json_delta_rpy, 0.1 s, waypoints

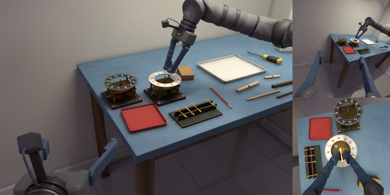R 585 -331 122, 21 34 -92, 85 -52 0, 15. L 480 265 216, 50 -83 -26, -86 -52 1, 124. Camera 159 519 578, 45 -72 -53, -85 -53 0

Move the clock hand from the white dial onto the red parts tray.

{"right": {"position": {"x": -0.5, "y": 0.7, "z": -2.0}, "rotation": {"roll": 0.3, "pitch": -0.3, "yaw": -0.1}}, "left": {"position": {"x": 0.0, "y": -0.1, "z": 0.0}}}
